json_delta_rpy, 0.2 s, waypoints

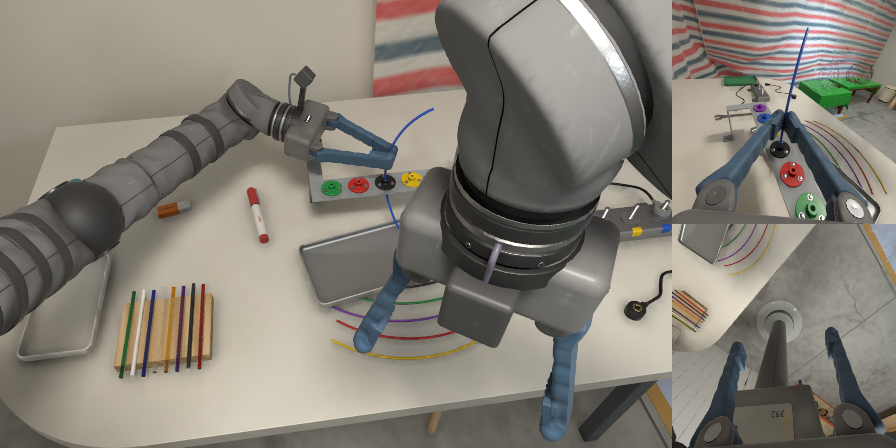R 327 -94 1165, 0 0 -100, 5 -100 0, 124. L 722 148 967, 21 -96 -16, -98 -21 -5, 1. Camera 141 -109 1510, 57 35 -74, 51 -86 -2

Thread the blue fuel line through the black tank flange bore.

{"right": {"position": {"x": 0.1, "y": 0.1, "z": -0.1}, "rotation": {"roll": 0.1, "pitch": 0.0, "yaw": 0.0}}, "left": {"position": {"x": 0.3, "y": 2.6, "z": -12.9}, "rotation": {"roll": -4.4, "pitch": 0.4, "yaw": -0.2}, "grip": 0.00}}
